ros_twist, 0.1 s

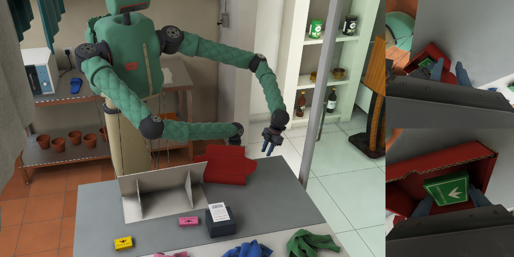R 676 271 843, 27 -23 -93, 66 75 0, 83. L 767 414 944, -8 -28 -96, 100 -5 -6, 30. Base. Camera 1891 -748 2138, -71 44 -55, 54 84 -2

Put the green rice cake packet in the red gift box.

right_twist: {linear: {x: 0.000, y: 0.010, z: -0.104}, angular: {x: 0.00, y: 0.00, z: 0.00}}
right_gripper: {position: 0.081}
left_twist: {linear: {x: 0.000, y: 0.000, z: 0.000}, angular: {x: 0.00, y: 0.00, z: 0.00}}
left_gripper: {position: 0.030}
cmd_vel: {linear: {x: 0.000, y: 0.000}, angular: {z: 0.00}}
